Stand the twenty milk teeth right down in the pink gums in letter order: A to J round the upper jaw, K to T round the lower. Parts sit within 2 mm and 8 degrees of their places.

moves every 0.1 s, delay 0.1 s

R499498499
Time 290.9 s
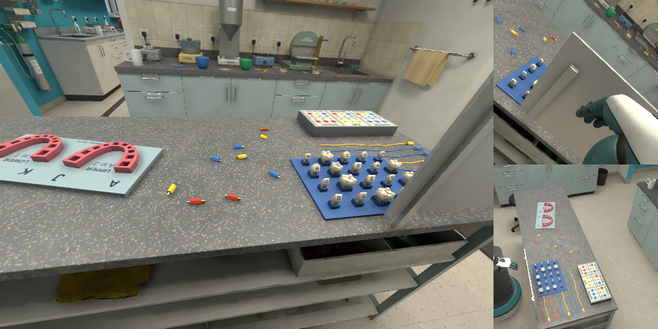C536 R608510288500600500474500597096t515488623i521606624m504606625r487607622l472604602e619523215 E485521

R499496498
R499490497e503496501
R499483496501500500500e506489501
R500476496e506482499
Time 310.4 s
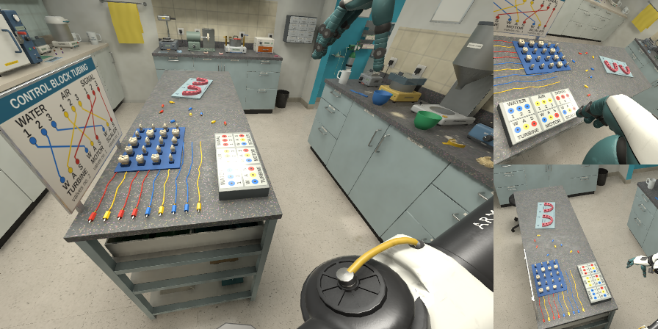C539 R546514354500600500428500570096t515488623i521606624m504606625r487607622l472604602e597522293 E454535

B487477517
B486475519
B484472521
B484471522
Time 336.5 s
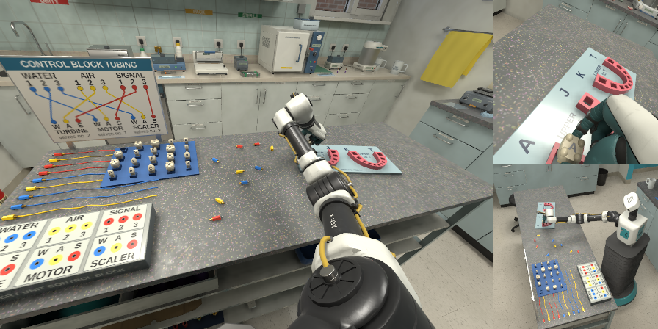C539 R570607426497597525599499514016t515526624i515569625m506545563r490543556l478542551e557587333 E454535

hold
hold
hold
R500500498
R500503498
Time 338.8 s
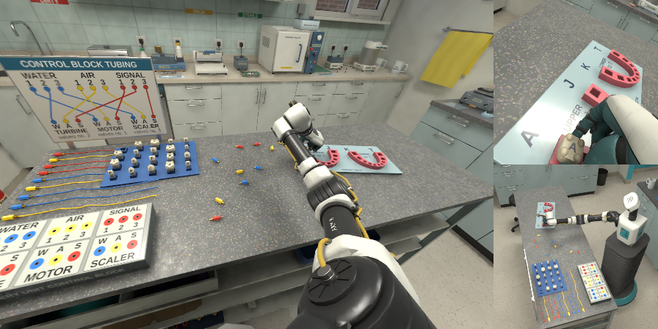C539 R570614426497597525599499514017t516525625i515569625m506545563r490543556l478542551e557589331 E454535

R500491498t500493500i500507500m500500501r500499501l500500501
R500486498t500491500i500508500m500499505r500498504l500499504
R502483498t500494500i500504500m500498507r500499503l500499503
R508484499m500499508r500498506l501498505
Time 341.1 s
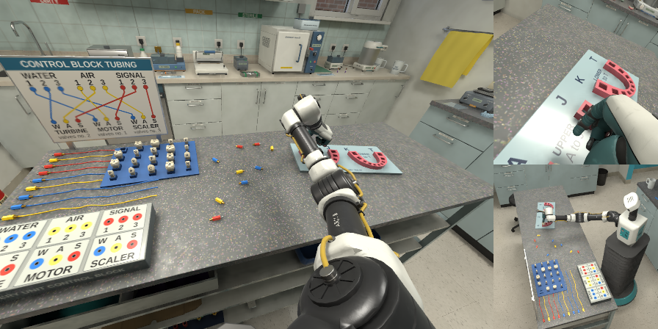C539 R578608427497597525599499514029t516516625i515577625m506543574r490540566l478539560e559585333 E454535

R500498498t499500500
hold
hold
hold
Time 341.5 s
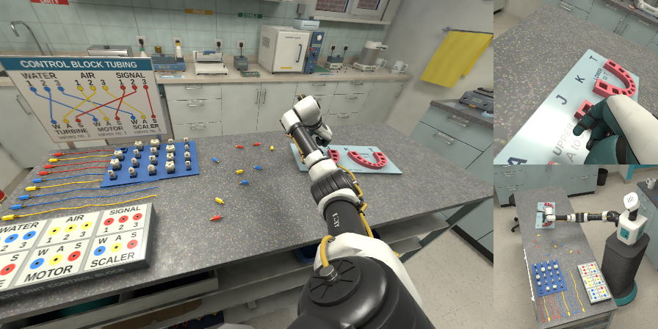C539 R578608427497597525599499514029t515516625i515577625m506543574r490540566l478539560e559585333 E454535

hold
Rt500501500
R500497498
R496492498500499500500t500506499i500495499m500500499r500500499l501500499
R490487499500497500500t501510499i501490499m500500497r500500497l501500497
R479486500500493500500t501511498i501489498
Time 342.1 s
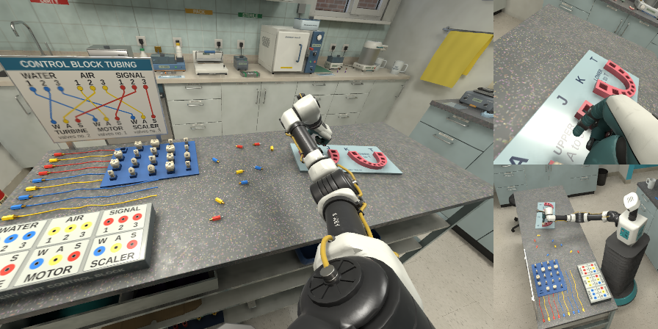C539 R576607427497597525599499515025t515519624i515575625m506543574r490540566l479539559e558585333 E454535

R468489501499489500500t500497501i500503501m500500501r500500501l500500501
R458493503499486500500t499493501i499507501r500500502l500500502
R450495504499484500500
R448497503499484499500
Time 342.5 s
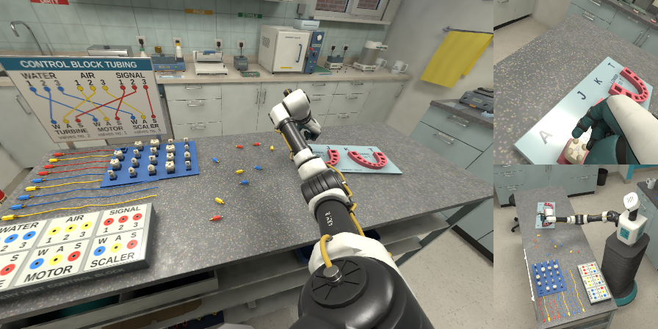C539 R561603429493597523595500532024t515520624i515574625m506543574r490540566l479539559e553587334 E454535

R448497503498483499500
R448497502498483499500
R448497501499483500500
R448497500499483500500
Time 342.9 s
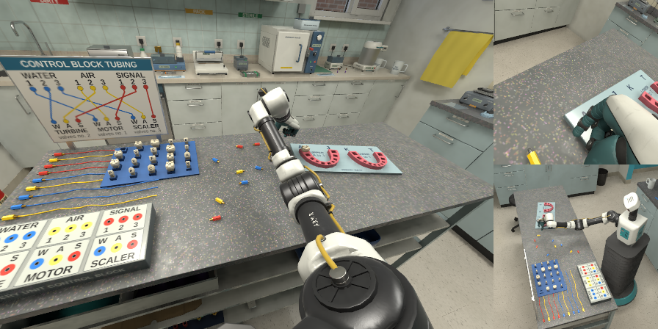C539 R538603431489598517584499555026t515518625i515576625m506543574r490540566l479539559e540590336 E454535

R449497498499483499500
R447498496499483499500
R447498495499483499500
R448498494499483499500
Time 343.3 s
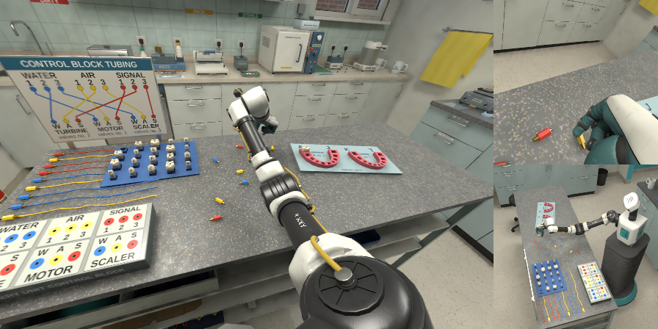C539 R515603430487598513567500574027t515518625i515576625m506543574r490540566l479539559e527592336 E454535

R449499492499483499500
R449499490499482499500
R449500488499482499500
R450500486500483499500
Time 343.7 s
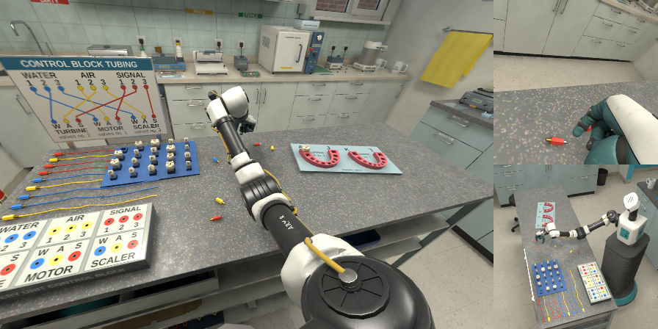C539 R493603427486599507545500589027t515518625i515576625m506543574r490540566l479539559e514593334 E454535

R449500485500483499500
R450500483499483499500
R450500482499483499500
R451501481500483499500
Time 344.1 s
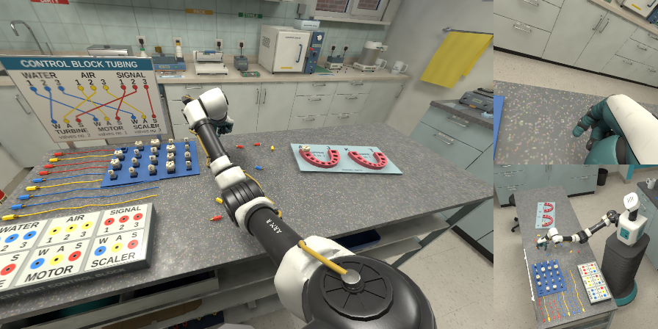C539 R471604420487599502521500598027t515518625i515576625m506543574r490540566l479539559e502594330 E454535

R451501480500483499500
R452501478500484499500
R453501478500484499500
R456501479500484498500
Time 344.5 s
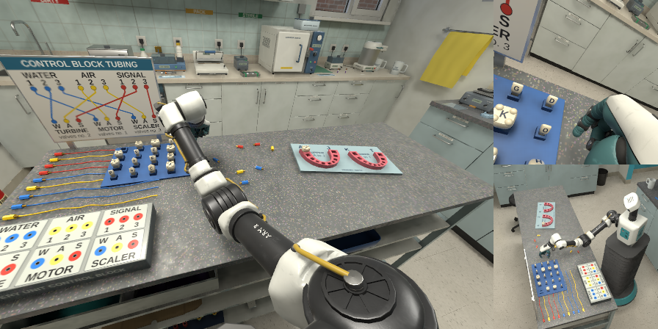C539 R447605411489599499492500600027t515518625i515576625m506543574r490540566l479539559e489593323 E454535

R461501481501486499500
R469501484501489499500
R478502488500492499500
R485501491500495500500
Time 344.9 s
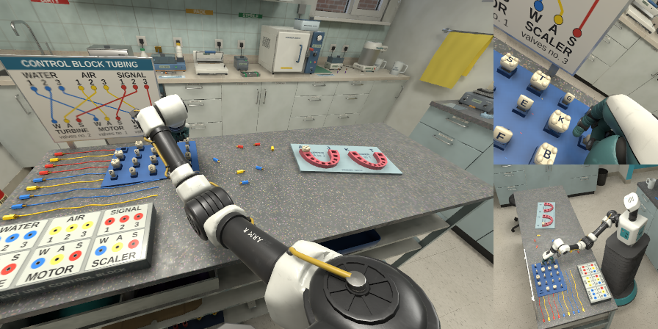C539 R434607405492600498476500597027t515518625i515576625m506543574r490540566l479539559e483592320 E454535

R492502494500497500500
R496500497
hold
hold
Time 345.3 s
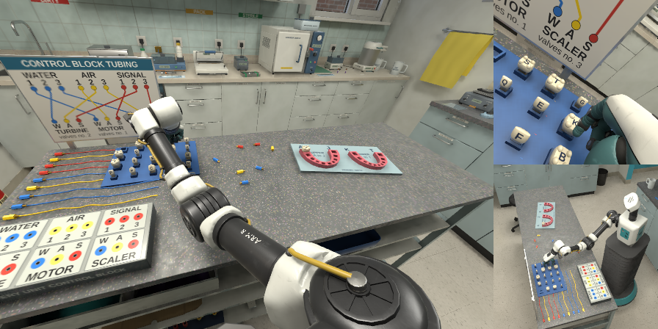C539 R431608403492600497472500596027t515518625i515576625m506543574r490540566l479539559e481591319 E454535

R501498498
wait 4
R500498499
R500498500
hold
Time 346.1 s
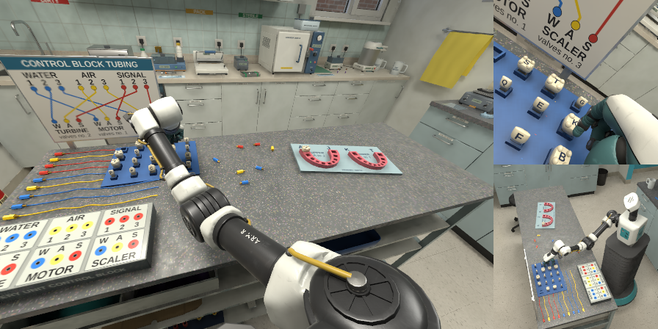C539 R431608403492600497473500596027t515518625i515576625m506543574r490540566l479539559e481591319 E454535

hold
hold
R501509497t500506500i500495500
R501519497
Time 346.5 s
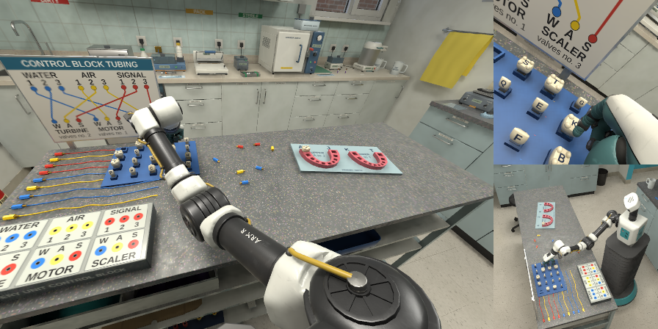C539 R431609403492600498473500596025t515519625i515575625m506543574r490540566l479539559e481592318 E454535

R500518497t500506500
R500509498t500505500i500495500
Rt500505500
Rt500505500i500495500
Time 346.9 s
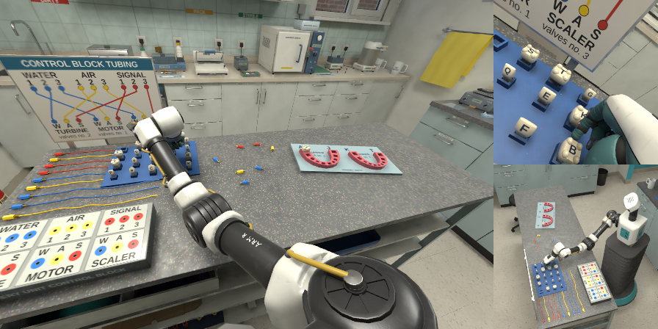C539 R431615403492600497473500596015t515526625i515569625m506543574r490540566l479539559e482595317 E454535

Rt500500499i500495500
Rt500501500i500499500
Rt501507498i501494498m500500499r500500499
Rt501515497i501489497m500500497r500500497l500500498
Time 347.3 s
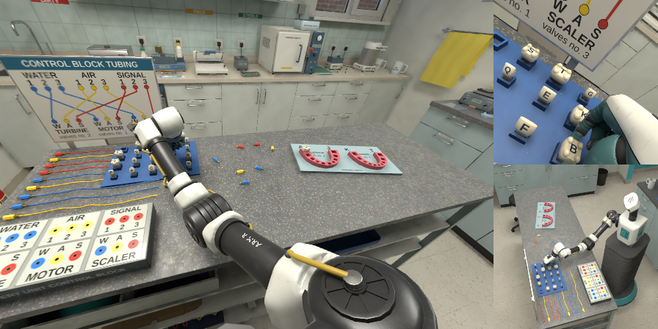C539 R431615403492600497473500596015t515526625i515567626m506543574r490540566l479539559e482595317 E454535

Rt502518495i502485495l501500497
Ri502486496m500500497r500500497
Ri502485496m500500497r500500497l501501497
Rt501516496m500500497r500500497
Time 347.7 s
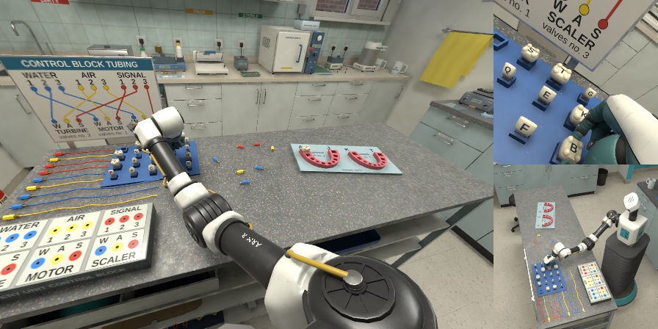C539 R431615403492600497473500596012t515528624i515566625m506544571r490540563l479539557e482595317 E454535

R500497499m500500497r500500497l500500498
R500492499m500500497r500500497l500500498
R500484499
R501476499m500500497r500501498l500501498
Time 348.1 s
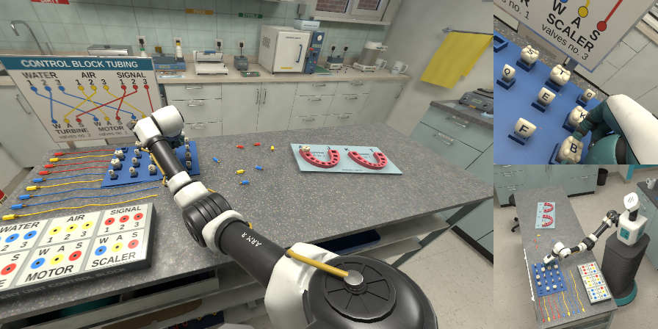C539 R431613403492600497473500596012t515528624i515566625m507544567r490540559l479540554e482594317 E454535

R504471500500501501500
R509472502500503500500
R516476505500505500500m500501498r499501499l500501499
R526483509500508500500
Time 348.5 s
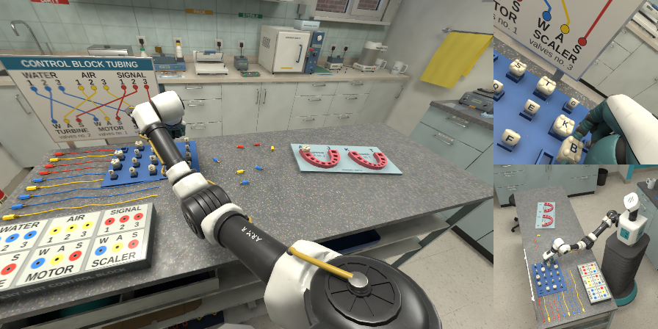C539 R434603404492600498476500597012t515528624i515566625m507544564r490541558l479540552e482590320 E454535

R536489513500511500500
R544494516500514500500r500501499l500501499
R547496518500515500500
R549496517500516499500
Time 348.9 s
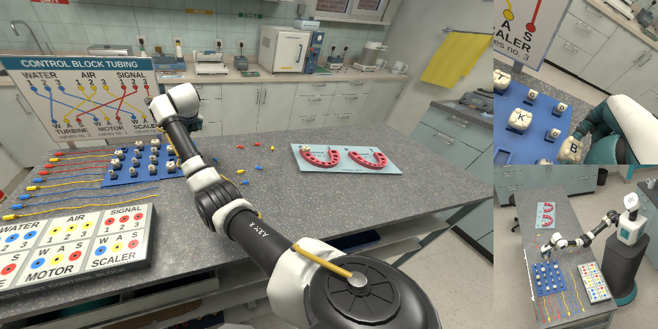C539 R450599411491600499493500600012t515528624i515566625m507545563r490542557l478542551e488590324 E454535

R550496516500516499500
R550497514500516500500
R550497514500516500500
R551497512500516500500
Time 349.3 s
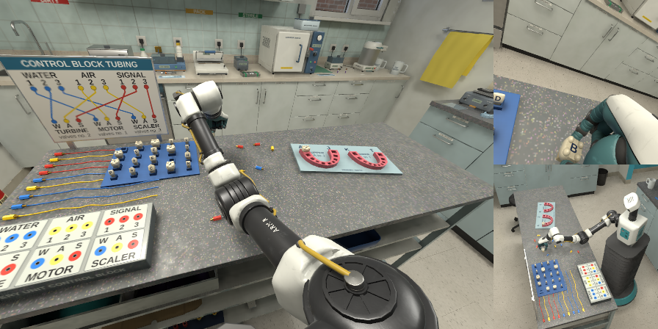C539 R472599418491600501518501598012t515528624i515566625m507545563r490542556l478542551e498591330 E454535

R551498510500516499500
R552498508500517499500
R551498507501516500500
R552499505501516500500
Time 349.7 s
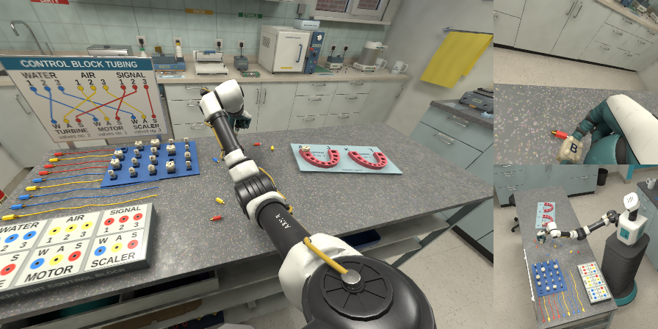C539 R494598424492600503541501591012t515528624i515566625m507545563r490542556l478542551e510591334 E454535

R553499503500516499500
R553499500500517499500
R552499499500517500500
R553499497500516500500
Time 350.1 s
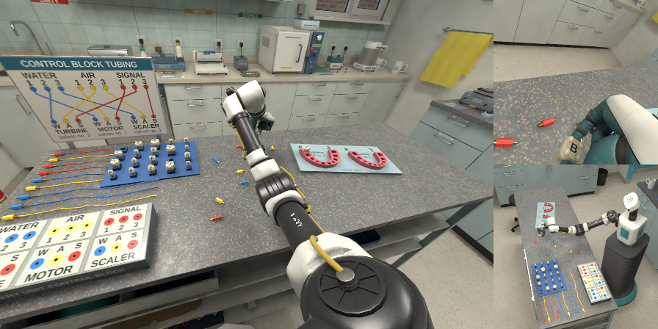C539 R517599425493600505563500578012t515528624i515566625m507545563r490542556l478542551e523592336 E454535

R552500495500516500500
R553501494500516499500
R552501493500515499500
R552500491500516500500
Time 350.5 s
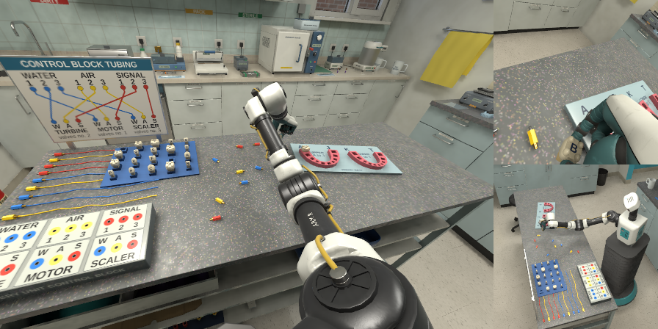C539 R543601424495600507581500558012t515528624i515566625m507545563r490542556l478542551e543590335 E454535

R551500490500516500500
R547500490500514500500
R542501491500513500500
R534500492500511500500
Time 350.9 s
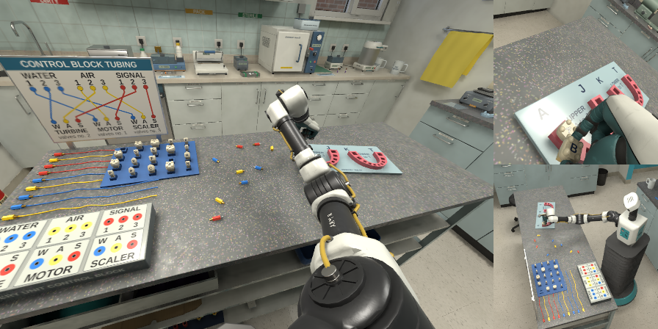C539 R561602421496600508591500542012t515528624i515566625m507545563r490542556l478542551e555587334 E454535

R525500493500508499500
R517500495500505499500
R510500496
R504499497500501500500
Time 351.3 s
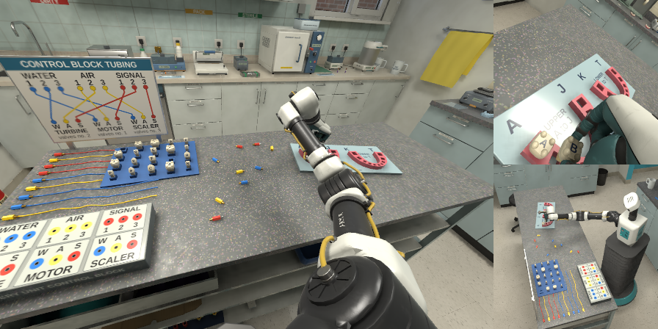C539 R571603419498600508595500531012t515528624i515566625m507545563r490542556l478542551e563583332 E454535

hold
hold
hold
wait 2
R500498497
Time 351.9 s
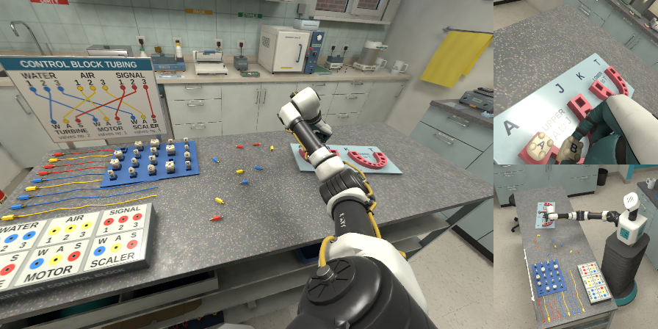C539 R572603419498600508595500531012t515528624i515566625m507545563r490542556l478542551e564583331 E454535

Rt500516495r500501499
hold
hold
R500500498
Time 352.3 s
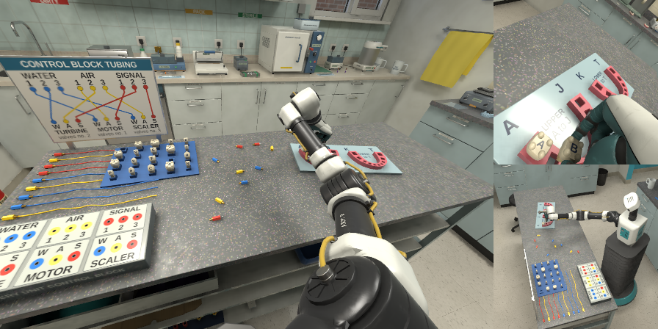C539 R572603419498600508595500531012t514528624i515566625m507545563r490543555l478542551e564583331 E454535

R500502498
R500504497
R500504497
R500503498
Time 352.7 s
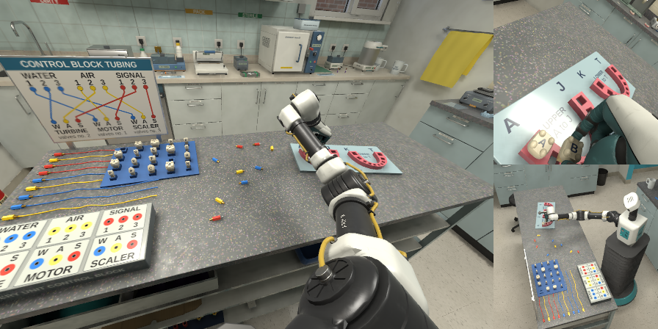C539 R572605419498600508595500531012t514528624i515566625m507545563r490543555l478542551e565583331 E454535

R500503498
R500504498
R500504498
R500504498
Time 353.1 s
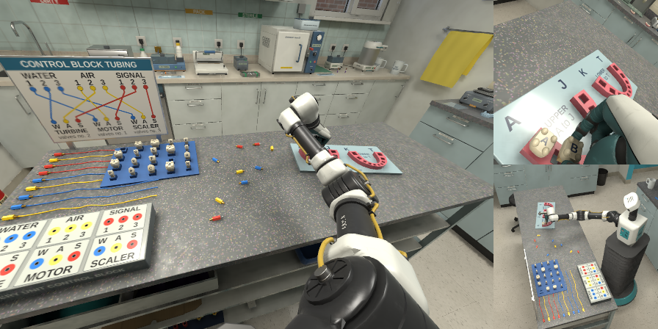C539 R572607419498600508595500531012t514528624i515566625m507545563r490543555l478542551e565584330 E454535

R500503498
R500503498
R500504498
R500504498
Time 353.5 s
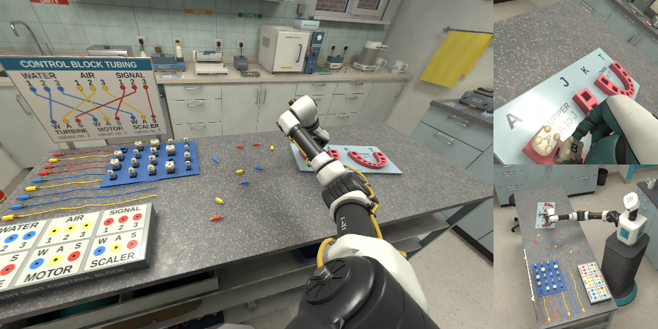C539 R572609419498600508595500531012t514528624i515566625m507545563r490543555l478542551e566584330 E454535

R500504498t502515496
R500503497
R500503497
R500503498
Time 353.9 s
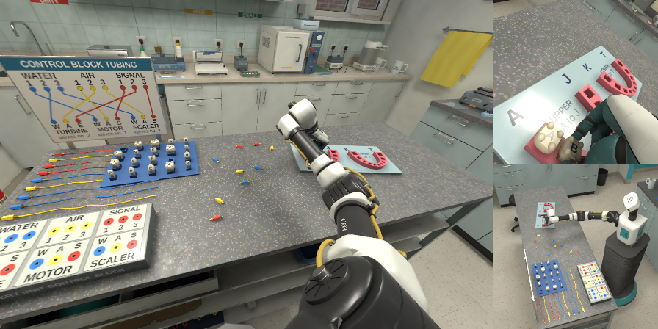C539 R572612419498600508595500531012t515528624i515566625m507545563r490543555l478542551e566585329 E454535

R500504498
R500504498
hold
hold
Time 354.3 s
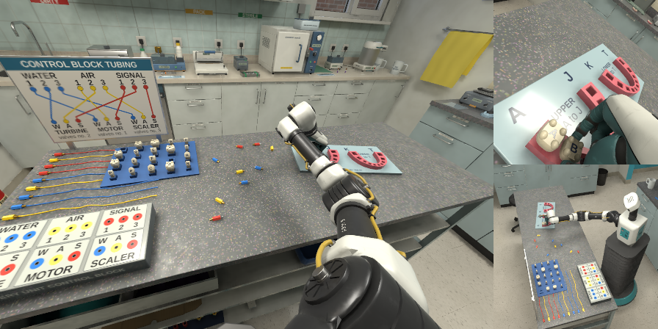C539 R572614419498600508595500531012t515528624i515566625m507545563r490543555l478542551e566586329 E454535

R500500498
hold
Rt501514496i502486496
Rt500506499i501494499
R500499498t500499500i500501500
R500497498t500497500i500503500
R500494498t500496500i500505500
R499487498t500491500i500508500m500499504r500499502l500499501
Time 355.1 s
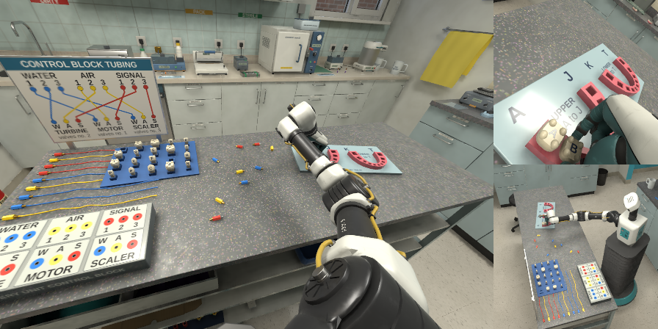C539 R572614419498600508595500531016t515526624i515568625m507545563r490543555l478542551e566586329 E454535

R498480498t500493500i500506500m500500506r500498506l501498505
R492479498500498500500m500500507r500499505l500498504
R483481499499495500500t500499500m500500506r500499507l501498506
R472486500499492500500m500499505
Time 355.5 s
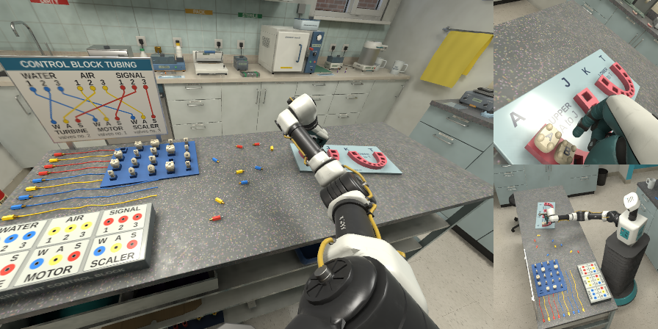C539 R568606419497600507594500534026t515518624i515575625m507544570r490541561l478540555e563585331 E454535

R461490500499490499500r500499504l501499504
R453493500498488499500m500500502r500500502
R448495500498486499500
R447497500498485499500r500500501
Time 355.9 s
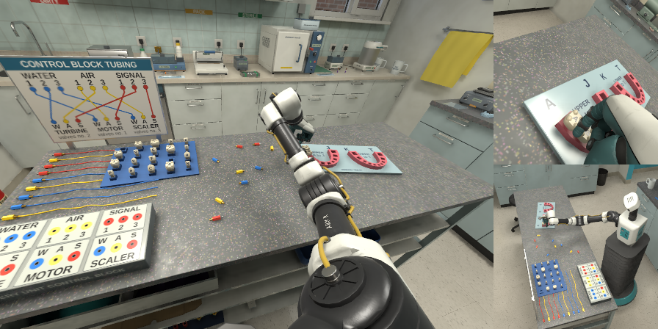C539 R549603419497600504586500550026t515519625i515575625m507544574r490540565l479539559e548591334 E454535

R447497499498485499500
R446497498498485499500
R447497497498485498500
R447498496499485498500
